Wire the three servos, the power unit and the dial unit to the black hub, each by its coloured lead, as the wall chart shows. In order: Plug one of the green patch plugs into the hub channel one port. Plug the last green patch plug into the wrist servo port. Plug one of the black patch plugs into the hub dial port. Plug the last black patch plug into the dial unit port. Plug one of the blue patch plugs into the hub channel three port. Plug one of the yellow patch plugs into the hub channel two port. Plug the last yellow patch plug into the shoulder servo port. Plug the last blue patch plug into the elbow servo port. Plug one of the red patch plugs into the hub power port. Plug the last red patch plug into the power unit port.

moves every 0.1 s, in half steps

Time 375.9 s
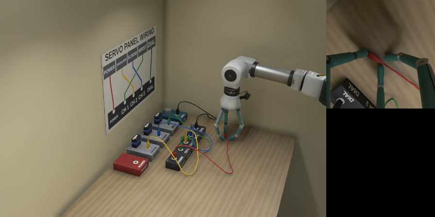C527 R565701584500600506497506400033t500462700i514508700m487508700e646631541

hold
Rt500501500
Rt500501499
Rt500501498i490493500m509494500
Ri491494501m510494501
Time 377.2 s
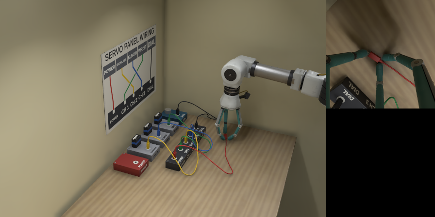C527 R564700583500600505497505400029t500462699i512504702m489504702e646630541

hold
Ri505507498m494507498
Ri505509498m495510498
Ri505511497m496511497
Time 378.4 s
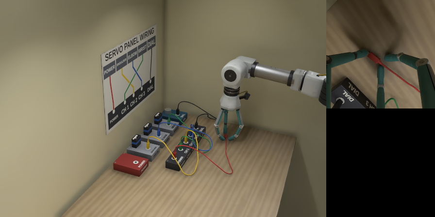C527 R564701584500600506497506400032t500462700i513507700m487507700e646631541

Rt500503498m503495501
Ri499498500m502497500
Rt500498499i502501499m500500499
Rt500497501i504504499m498504499
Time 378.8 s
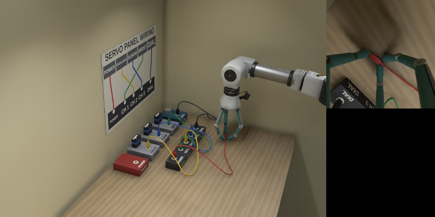C527 R564701583500600505497505400028t500464698i511505699m489505699e646630541

hold
R503498498496500501500i503504501m496505501
R502496496493500500500i504505502m495507502
R500496497i504505503m494507503
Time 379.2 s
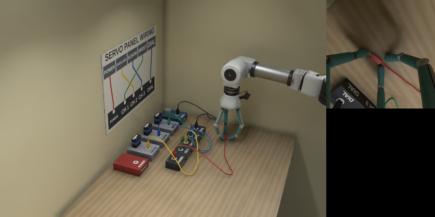C527 R564701584500600503497503400035t500462700i514509699m486510700e646630541

Ri504504503
Ri502501502m497501502
Ri500499501m499497500
hold
R503498498
R503484498i497497497m504498498
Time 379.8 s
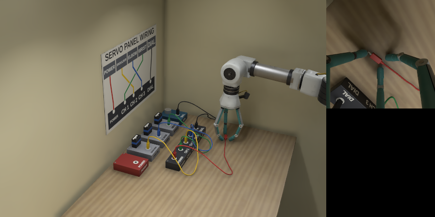C527 R564700583500600502497502400037t500462700i514509701m484509701e645629541

R503470498i496496496m503499499
R502466496i497497497
Ri501501500
Ri502502502
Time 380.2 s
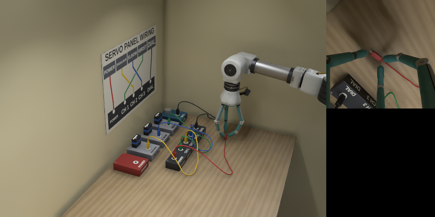C527 R564697583500600502497502400032t500462700i512506698m486508700e645629541

Ri502502502
hold
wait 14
R501504492500518500500
R499512488502534499500
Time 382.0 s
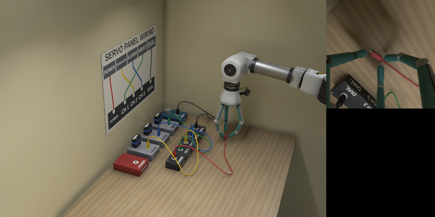C527 R564697583500600502493502400034t500462700i513508699m486508700e645629541

R498518487502536499500
R499518491502526499500
R500516493
R500512497
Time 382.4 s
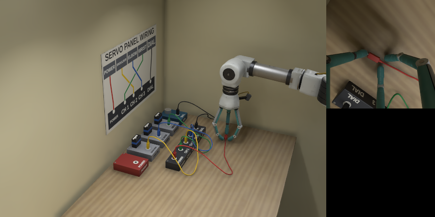C527 R564700582501600503479503402034t500462700i513508699m486508700e645629541

hold
Rt500501500
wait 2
Ri492496500m508495500
Rt500501501
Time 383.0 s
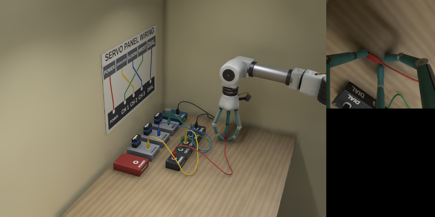C527 R564701582501600503478503402031t500462699i512507700m488507700e644629541

hold
hold
Ri499499500m502499500
Ri498498499m503499499
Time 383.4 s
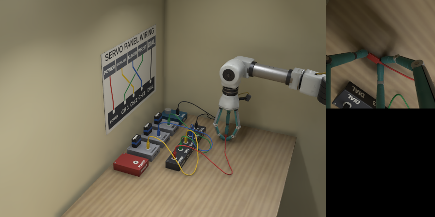C527 R564701582501600503478504402022t500462700i506504700m493504700e644629541

Rt500500499i498497499
Ri497497499m504499498
Rt500500499
Ri500501500m501500500
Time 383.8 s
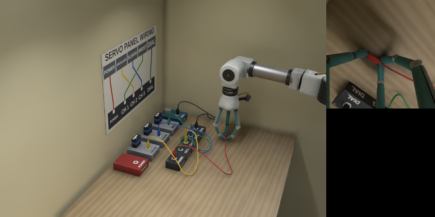C527 R564701582501600503478503402020t500462699i505501699m496503699e644629541

Rt500501500m499500500
Rt500502501m499500500
Rt500502502i500501500
Rt500502502
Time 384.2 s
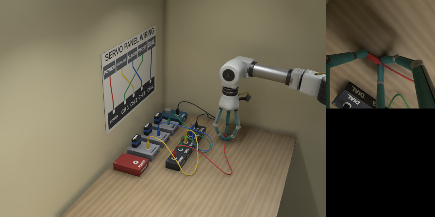C527 R564701582501600503478503402021t500462700i506503699m494503699e644629541

R504498495506498498500t500502502m500500501
R504496495519498496500t500502501
R502494493532500494500t500501499m501500501
R501492492541500492500t500499498m501499500
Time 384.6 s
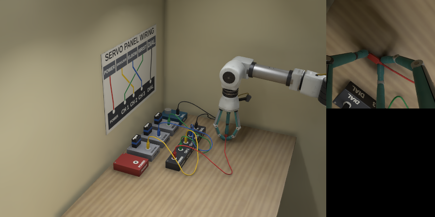C527 R564700583502600509479509403021t500463701i506503699m494504700e646630541

R500492490546500491500t500496498m501499499
R499494488547500490500t500499499
R499496488547500490500
R499498488547500490500
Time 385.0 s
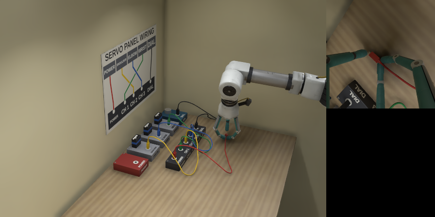C527 R564700583508593536480537409021t500462699i506503699m495503700e647631541

R501498487547500490500
R499500486547500490500
R499502486546500489500
R499502488545500490500e460472502
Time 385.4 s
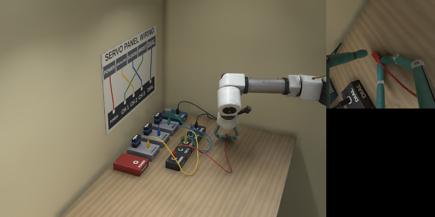C527 R564699583513579559483561422021t500462699i506503699m495503700e644629541

R499504488545500490500e450470502
R499504488546500491500e441472501
R500504490539500492500e444474501
R500500493526500496500
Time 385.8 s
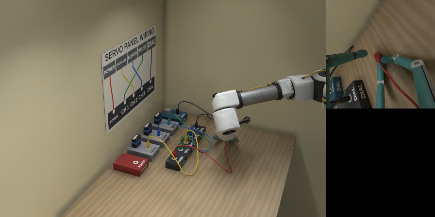C527 R564699583517562577487579440021t500462699i506503699m495503700e635624542

hold
hold
R503498498500500500500
hold
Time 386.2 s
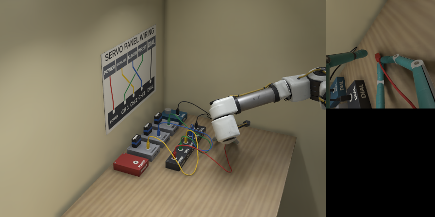C527 R564699583518557580487582444021t500462699i506503699m495503700e633623542

Rt500508501i501501500m498501500
R500496497t500505502
Rt500506501i501501500
Rt500508500
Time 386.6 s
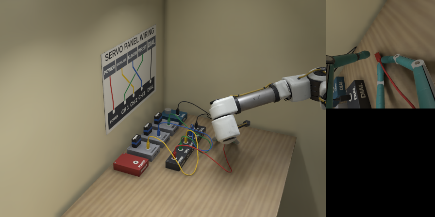C527 R564699583518557580488582444019t500468701i507504700m493504700e633623542

Rt500509500
Rt500508500
Rt500508500
Rt500509499
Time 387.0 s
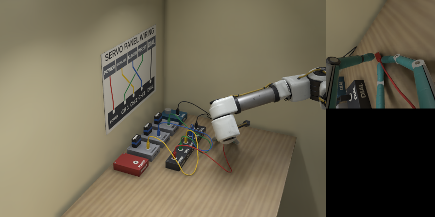C527 R564699583518557580488582444012t500480700i507504700m493504700e633623542

Rt500507499
hold
hold
Rt500508499i496497498m504498498
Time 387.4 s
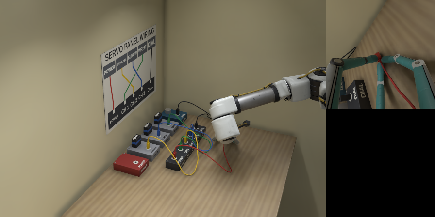C527 R564699583518557580488582444007t500487699i507504700m493504700e633623542

hold
Rt500507499i496498498
Rt500508499i493496498m507496498
Ri490494496m510494496
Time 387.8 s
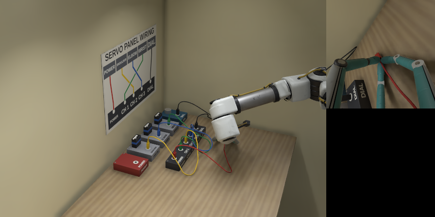C527 R564699583518557580488582444002t500493700i506504699m494504699e633623542

Rt500508499i490493496m510493496
Rt500511497i489492495m511492495
Rt500513495i490491495m510491495
hold
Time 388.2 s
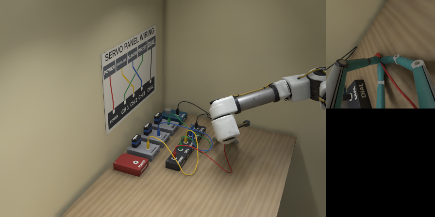C527 R564699583518557580488582444001t500493700i506504699m494504699e633623542

hold
R502470496499498498500
R501440492496494498500
R499408481489484495500
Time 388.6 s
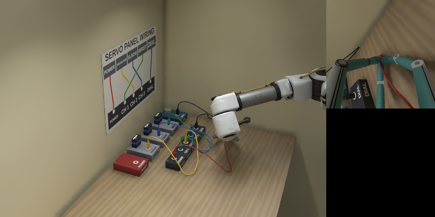C527 R564694582517558580489581443001t500493700i506504699m494503699e635623542

R494392468481474491500
R489382454472460486500
R479376441467452482500
R461388427463446480500
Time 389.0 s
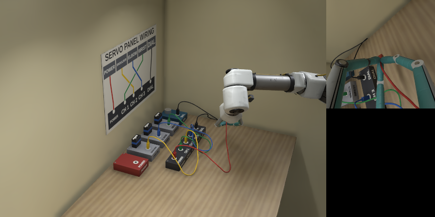C527 R561677575505569572509571430001t500493700i506504699m494503699e644628541

R443404415463444480500
R424428407463444480500
R415444404461446481500e444430498
R410454400461448481500e432430495
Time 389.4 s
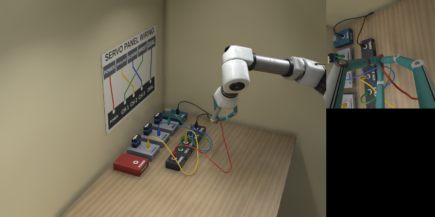C527 R548666559494583556538553425001t500493700i506504699m494503699e639619541

R407458400461448481500e427432491
R404460399463446483500e422428485
R405460401463446483500e417434481
R402462403463448483500
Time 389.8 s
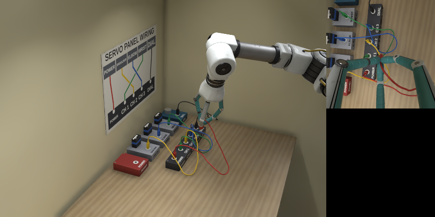C527 R532661542490593535565532431001t500493700i506504699m494503699e627607539

R397468409464450484500
R385484428468456486500
R377500451473462490500
R373520479480472493500e378492462
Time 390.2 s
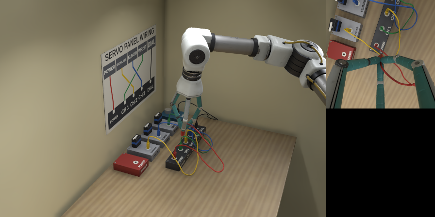C527 R514659530493599515582515445001t500493700i506504699m494503699e609598534

R373532496484478495500e376506459
R374538508486482495500e373520454
R375540512488484497500e373526444
R378542512490484497500e365538437
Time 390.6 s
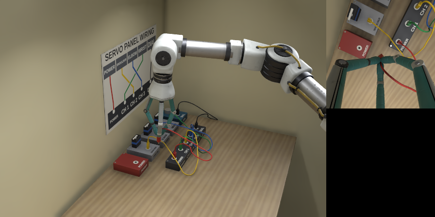C527 R493666531496600506588507452001t500493700i506504699m494503699e589599526

R382546512492484499500
R403552509494488499500
R430560506496490501500
R461562504
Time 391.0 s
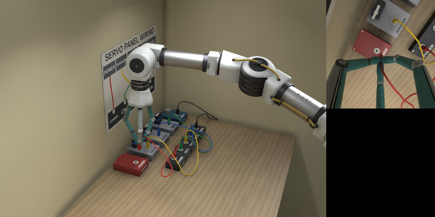C527 R478675532497600501591503458001t500493700i506504699m494503699e570606516

R483556500
R497538500
hold
hold
